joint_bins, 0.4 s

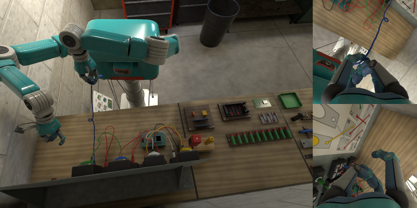R joints 112 63 -89 95 -92 78 68, 571 -248 1159, 50 -10 -86, -84 18 -51, 0, tips 0 22 80, 29 0 123, 0 -7 98, -30 0 123. L joints 132 18 -67 77 -67 101 82, 327 -95 1249, 26 0 -97, 95 -17 26, 0, tips 0 -22 80, 5 0 122, 0 8 98, -5 0 121. Torso joints 443. Base. Camera 712 187 1860, -42 1 -91, 0 100 1

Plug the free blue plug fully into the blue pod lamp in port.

128 128 128 128 128 128 128 0 128 128 128 128 128 128 128 128 128 128 128 128 131 126 128 124 129 133 123 0 128 128 128 128 128 128 128 128 128 128 128 128 128 128 128 128
